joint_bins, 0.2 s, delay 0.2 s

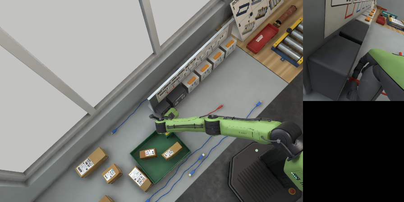R joints 35 44 33 -97 140, 357 -661 26, 6 -26 -97, -99 -17 -1, 0, tips 18 35 105, 20 56 108, 7 45 63, -10 43 55. Torso joints 725. Base. Camera 519 -198 1621, -7 -36 -93, -81 56 -15

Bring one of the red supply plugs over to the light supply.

123 127 138 119 129 0 128 128 128 128 128 128 128 128 128 128 128 128 128 128 128 128
